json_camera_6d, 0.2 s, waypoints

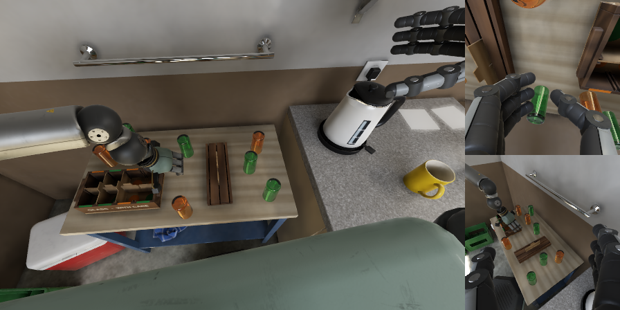R 264 -149 292, -79 -11 60, 45 -78 44, 126, tips 0 -75 145, 23 74 147, 0 74 147, -23 74 147. L -209 42 651, 11 24 96, -99 11 9, 21, tips 0 20 145, 23 -18 147, 0 -19 147, -23 -19 147. Base. Camera 705, 0 -55 -83
{"right": {"position": [0.264, -0.149, 0.292], "rotation": [-0.420, -0.618, -0.664, 0.450, -0.778, 0.439], "gripper": 0.126, "thumb": [0.000, -0.075, 0.145], "index": [0.023, 0.074, 0.147], "middle": [0.000, 0.074, 0.147], "ring": [-0.023, 0.074, 0.147]}, "left": {"position": [-0.209, 0.042, 0.651], "rotation": [0.083, 0.964, -0.254, -0.990, 0.108, 0.086], "gripper": 0.021, "thumb": [0.000, 0.020, 0.145], "index": [0.023, -0.018, 0.147], "middle": [0.000, -0.019, 0.147], "ring": [-0.023, -0.019, 0.147]}, "base": [0.000, 0.000, 0.000]}

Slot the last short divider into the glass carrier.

{"right": {"position": [0.264, -0.149, 0.292], "rotation": [-0.420, -0.617, -0.665, 0.449, -0.778, 0.439], "gripper": 0.126, "thumb": [0.000, -0.075, 0.145], "index": [0.023, 0.074, 0.147], "middle": [0.000, 0.074, 0.147], "ring": [-0.023, 0.074, 0.147]}, "left": {"position": [-0.112, 0.028, 0.674], "rotation": [0.085, 0.965, -0.248, -0.989, 0.111, 0.096], "gripper": 0.022, "thumb": [0.000, 0.020, 0.145], "index": [0.023, -0.019, 0.147], "middle": [0.000, -0.019, 0.147], "ring": [-0.023, -0.019, 0.147]}, "base": [0.000, 0.001, 0.000]}
